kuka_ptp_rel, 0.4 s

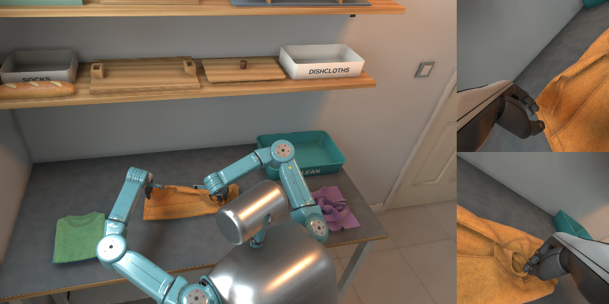R joints 142 18 -112 109 91 -100 142, 548 -130 837, 0 0 -100, 52 -85 0, 0, tips 9 46 123, 21 43 123, 2 54 127. L joints 117 30 -81 77 82 -67 17, 713 122 868, -1 -1 -100, -86 51 0, 21, tips 15 -29 124, 21 -64 126, 4 -65 126. Torso joints 80. Base. Camera -243 492 1950, 59 -48 -64, -59 -81 7

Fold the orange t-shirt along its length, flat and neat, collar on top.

R: PTP_REL {A1 -0.03, A2 0.02, A3 -0.03, A4 -0.05, A5 -0.03, A6 0.04, A7 -0.06}
L: PTP_REL {A1 0.24, A2 -0.93, A3 -0.63, A4 -0.02, A5 -1.75, A6 -0.19, A7 3.66}
L: GRIP(10.8)
L: SET_thumb({thumb_x 0.8, thumb_y -8.3, thumb_z -2.4})
L: SET_index({index_x 0.0, index_y 6.9, index_z -2.0})
L: SET_middle({middle_x 0.5, middle_y 3.8, middle_z -1.7})
